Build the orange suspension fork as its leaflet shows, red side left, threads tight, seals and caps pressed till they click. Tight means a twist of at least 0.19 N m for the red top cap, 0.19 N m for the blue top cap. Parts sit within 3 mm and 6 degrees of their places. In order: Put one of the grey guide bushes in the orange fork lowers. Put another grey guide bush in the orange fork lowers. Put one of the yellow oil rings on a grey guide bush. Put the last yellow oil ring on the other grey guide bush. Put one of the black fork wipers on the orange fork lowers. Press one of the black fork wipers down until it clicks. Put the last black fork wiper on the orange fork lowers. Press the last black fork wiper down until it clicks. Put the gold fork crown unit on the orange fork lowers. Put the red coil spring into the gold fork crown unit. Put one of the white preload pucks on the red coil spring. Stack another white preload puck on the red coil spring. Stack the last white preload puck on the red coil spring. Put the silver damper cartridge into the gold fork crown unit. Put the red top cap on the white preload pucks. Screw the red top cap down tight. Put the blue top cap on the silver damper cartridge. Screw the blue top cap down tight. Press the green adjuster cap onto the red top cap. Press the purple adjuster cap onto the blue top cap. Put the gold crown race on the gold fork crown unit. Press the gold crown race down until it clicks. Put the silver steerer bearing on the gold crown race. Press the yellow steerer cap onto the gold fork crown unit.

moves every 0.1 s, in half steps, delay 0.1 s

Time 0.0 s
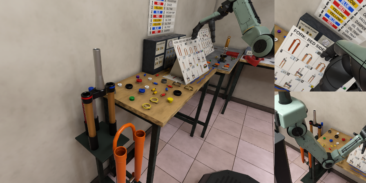C529 R612537503500600500432500573115t519487648i527625649m505626650r484626645e650530417

hold
Rm500498500
Ri497500500m500477498r500488501
Ri495500500m501448482r500451492
Ri493500499m502436455r502430465
Rm502455450r503441438
Rm502481465r503474446
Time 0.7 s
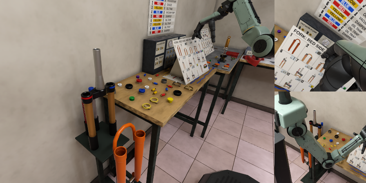C529 R612537503500600500432500573091t519487648i522623649m506571629r483575635e650530417

Rm501496487r501495471
Rm500498492r500500491
Ri500501500m500500494
R484502478500504500500t500503501i500497500m500500496
R455502444500508500500t500507501i500493500
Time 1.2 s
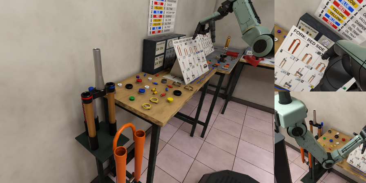C529 R612537503500600500432500573081t520487648i520621650m508553590r487548580e649531415

R438504420502510499500t500510501i500491500
R433504413503512501500t500511500i500491500
R434504415501512502500t500510500i500490500
R437504418500512500500t500510500i500490498
R436506421500512500500t500510500i500489492
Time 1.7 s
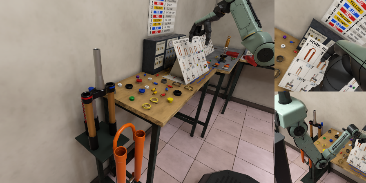C529 R595538481499600502440498580058t520502649i520605650m508553590r487548580e644538398

R432508422501512502500t500510495i501490486
R427510426501512502500t501511488i502491484
R424514429501512502500t501510484i501497492
R419520440500510500500i501496495
R414526450498510501500t501505491
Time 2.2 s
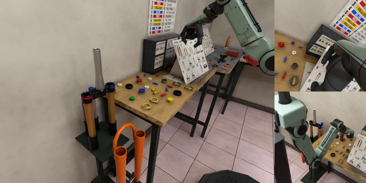C529 R577540462499600503450497587034t521519638i522591633m508553590r487548580e641540388

R409530458498510501500t500501499i500499500
R408532467500510500500t500506499i500495499m500500498r500500498
R406534474501510502500t500500499i500499499m500499500r500501500
R406538480499510503500t500501499i500501500m500499500r500500501
R407540484501510502500t501500498i500502500m500500501
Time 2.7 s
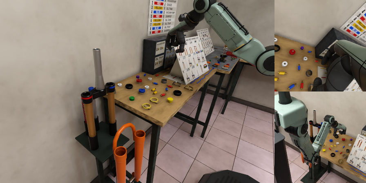C529 R549550451500600503460497592026t521524630i522586631m508552589r487549579e627537386

R406540487501510502500
R405540485501508502500
R405540485501508502500
R408538486501510502500
R411536487501510502500
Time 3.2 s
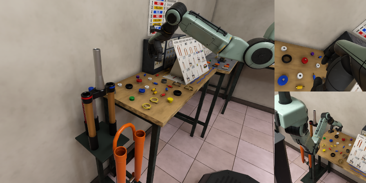C529 R522561447500600503469497595026t522525629i522588631m508552590r487548580e610529387

R418534489501508502500
R426532490501506502500
R431528491499506503500
R451518494499506503500
R480506498
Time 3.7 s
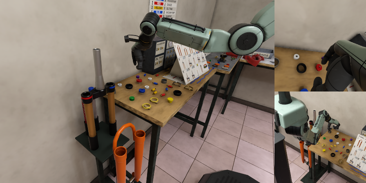C529 R501570443500600502476498597026t522525629i522588631m508552590r487548580e594517388

hold
hold
hold
hold
R499502503
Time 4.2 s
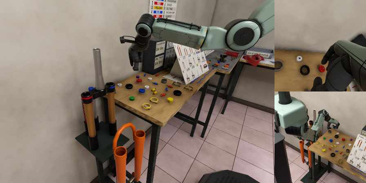C529 R500571443499600503477497597026t522525629i522588631m508552590r487548580e594517388

R499502503
R499500503
hold
hold
hold
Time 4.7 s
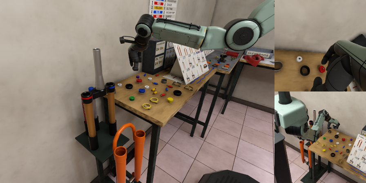C529 R500571444499600503477497597026t522525629i522588631m508552590r487548580e593517388

R501500502
R503500503 B500500501
B500500502
R501500502 B500500503
R501498504 B500500503
R502498506 B500500504
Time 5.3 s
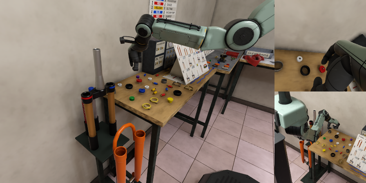C529 R500571444499600503476497597026t522525629i522588631m508552590r487548580e593517388

R505500507500502500500 B500500505
R505500509 B500500506
R506500511500502500500 B500500507
R506500513 B500500508
R507500515500502500500 B500500508
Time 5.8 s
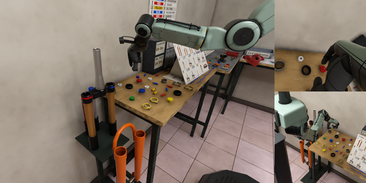C529 R499571442499600502476498597026t522525629i522588631m508552590r487548580e593517387

R510500518500504500500 B500500509
R511500522500504500500 B500500510
R511500522502504499500 B500500511
R511500522502504499500 B500500511
R513500525500504500500 B500500512
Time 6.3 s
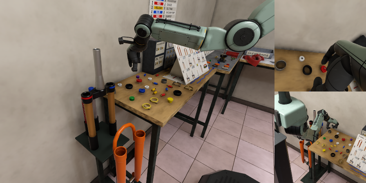C529 R498571441500600503475497597026t522525629i522588631m508552590r487548580e593517386

R516498529500504500500 B500500513
R516498529500504500500 B500500513
R514500530500506500500 B500500514
R516500533500506500500 B500500515
R516500533500506500500 B500500515
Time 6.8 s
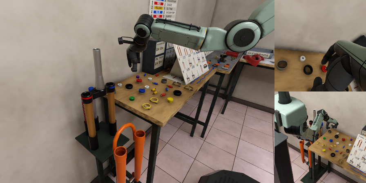C529 R498571440499600503475497597026t522525629i522588631m508552590r487548580e592517385

R518500533500506500500 B500500516
R520500537500506500500 B500500517
R520500539500506500500 B500500517
R519500539500506500500 B500500518
R521500541502506500500 B500500518
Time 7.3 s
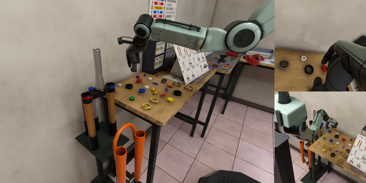C529 R497571439499600502474498597026t522525629i522588631m508552590r487548580e592518384

R523500543502508500500 B500500519
R522500543500508500500 B500500519
R522500544500508500500 B500500520
R523500548500508500500 B500500521
R525500548500508500500 B500500521
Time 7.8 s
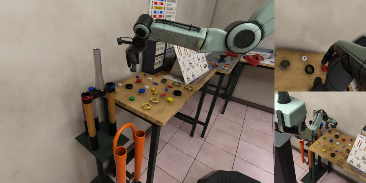C529 R497571438499600503474497596026t522525629i522588631m508552590r487548580e592518383

R526500548500508500500 B500500521
R525500551500508500500 B500500522
R524500551502508500500 B500500522
R525500551502508500500 B500500522
R526500554500508500500 B500500523
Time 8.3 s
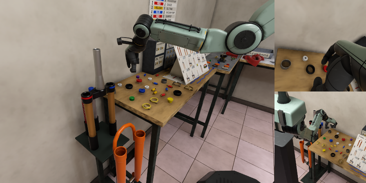C529 R496571437499600503473497596026t522525629i522588631m508552590r487548580e591519382

R528498554500510500500 B500500523
R527498555500510500500 B500500523
R528500555500508500500 B500500524
R529500556500508500500 B500500524
R527500556502510500500 B500500524
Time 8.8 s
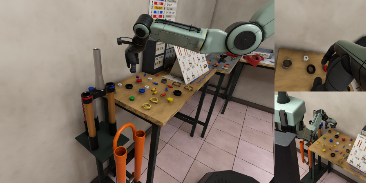C529 R496571437499600502473498596026t522525629i522588631m508552590r487548580e591519381

R528500559502510500500 B500500524
R529500558500510500500 B500500525
R528500556500510498500 B500500525
R529500559500510498500 B500500525
R530498560500510500500 B500500524
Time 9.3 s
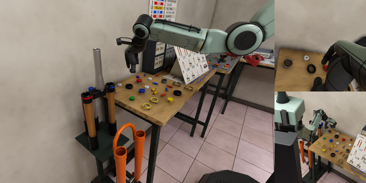C529 R496571436499600502473498596026t522525629i522588631m508552590r487548580e590518379

R529500561502510500500 B500500524
R530500560502510500500 B500500525
R529500558500510500500 B500500525
R530500559500510500500 B500500525
R529500560500510500500 B500500525
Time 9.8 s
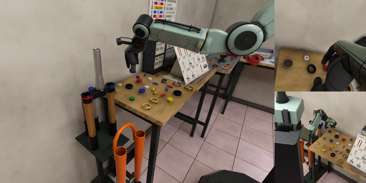C529 R496571436499600502473497596026t522525629i522588631m508552590r487548580e590519378

R530500559500510500500 B500500525
R529498560503510499500 B500500524
R530498561503510499500 B500500524
R529500560500510500500 B500500524
R529500558500510500500 B500500524
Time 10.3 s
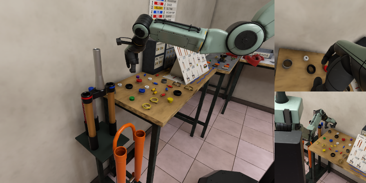C529 R496571436499600503473497596026t522525629i522588631m508552590r487548580e590518377

R528500557500510500500 B500500524
R527500558500508500500 B500500523
R527500556500508500500 B500500523
R528500558502510501500 B500500523
R528500556502510501500 B500500523
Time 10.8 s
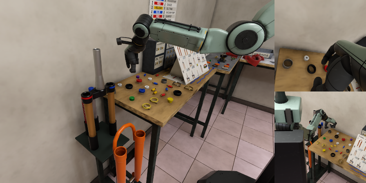C529 R496571436499600503473497596026t522525629i522588631m508552590r487548580e590518376

R528500555500510500500 B500500522
R528500554501508498500 B500500521
R527500554501508498500 B500500521
R525498552500510500500 B500500521
R524498550500510500500 B500500521
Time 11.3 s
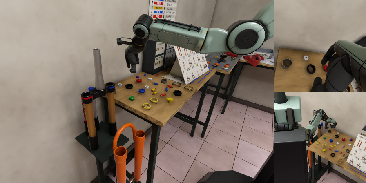C529 R496571437499600503473497596026t522525629i522588631m508552590r487548580e589517376

R524500548500508500500 B500500520
R525500550502508501500 B500500519
R526500551502508501500 B500500519
R523500548500508500500 B500500519
R522498545500508500500 B500500518
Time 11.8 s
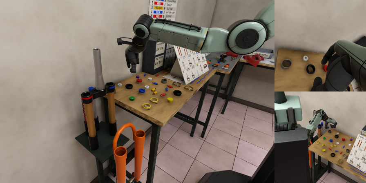C529 R496571437499600502473497596026t522525629i522588631m508552590r487548580e589516375

R521498543501506498500 B500500517
R523500543501506498500 B500500516
R521500542500508500500 B500500516
R520500542500508500500 B500500516
R518500538500506500500 B500500515
